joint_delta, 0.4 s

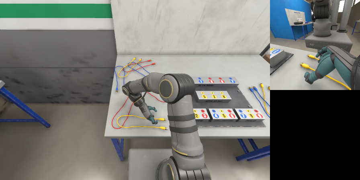R joints -4 47 27 97 -29 101 -118, 339 40 38, 1 -74 -67, -100 -1 0, 38, tips 13 3 101, 13 71 96, 5 37 63. Torso joints 523. Base. Head 0 50. Camera 17 159 651, 64 0 -77, 0 -100 0

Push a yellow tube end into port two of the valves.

R500500500500500500500481t501516490i502491496m500500500 B500500500
